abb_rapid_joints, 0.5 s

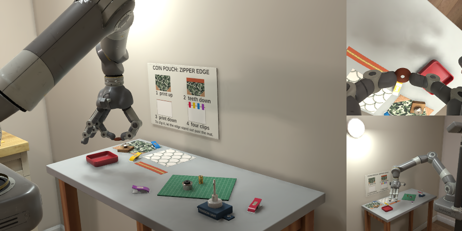R joints 22 49 68 99 -70 79 -84, 558 234 106, -2 2 -100, -52 85 3, 19, tips 0 -24 158, 30 101 173, 0 18 160, -30 109 169. Torso joints 700. Base. Camera -153 -856 476, 64 73 -23, 74 -67 -6
MoveAbsJ [22.4,48.9,68.2,99.4,-69.9,79.2,-84.3], vmax, fine, tool0;
g_MoveTo 19.0;
Set_thumb [0.0,-24.4,157.6];
Set_index [30.3,101.1,173.1];
Set_middle [0.0,18.0,160.3];
Set_ring [-30.3,109.3,169.4];
Set_torso [700.5];
Set_base [0.0,0.0,0.0];

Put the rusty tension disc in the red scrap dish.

MoveAbsJ [6.1,54.8,63.7,88.1,-73.1,81.7,-84.1], vmax, fine, tool0;
g_MoveTo 4.4;
Set_thumb [0.0,-21.4,156.4];
Set_index [30.3,100.9,173.2];
Set_middle [0.0,13.3,158.3];
Set_ring [-30.3,111.1,167.4];
Set_base [-0.2,0.0,0.0];
